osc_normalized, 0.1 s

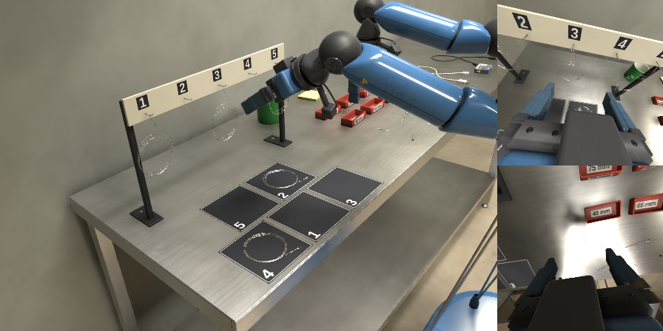R 529 -30 131, 0 0 -100, 0 -100 0, 94. L 568 349 229, 83 -2 -56, -2 -100 0, 94. Base. Camera 2 996 553, 61 -62 -49, -74 -67 -7

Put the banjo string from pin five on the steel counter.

[0.005, -0.004, 0.005, 0.000, 0.000, 0.000, -1.00, 0.005, -0.003, 0.001, 0.000, 0.000, 0.000, -1.00, 0.000, 0.000, 0.000]
